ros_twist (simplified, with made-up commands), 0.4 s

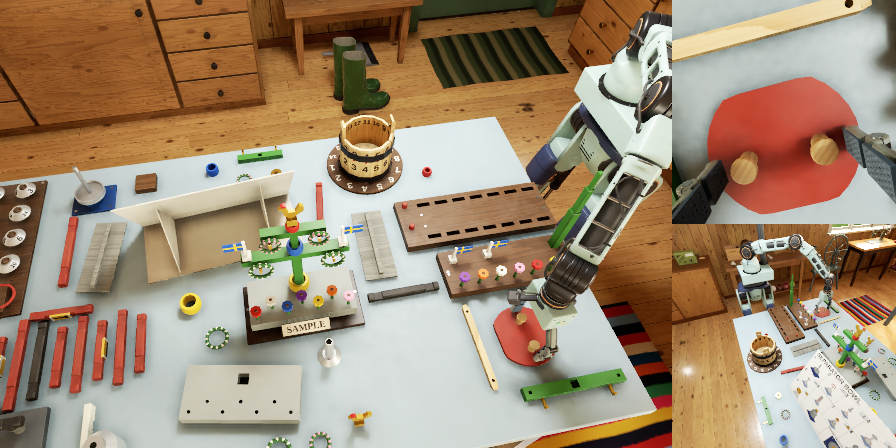R 432 491 6, 0 1 -100, 2 -100 -1, 116. Base. Camera 973 871 1108, -11 -57 -81, -98 19 0

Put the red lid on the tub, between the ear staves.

twist: {linear: {x: 0.000, y: 0.000, z: 0.000}, angular: {x: 0.00, y: 0.00, z: 0.00}}
gripper: {position: 0.085}
cmd_vel: {linear: {x: 0.000, y: 0.000}, angular: {z: 0.000}}
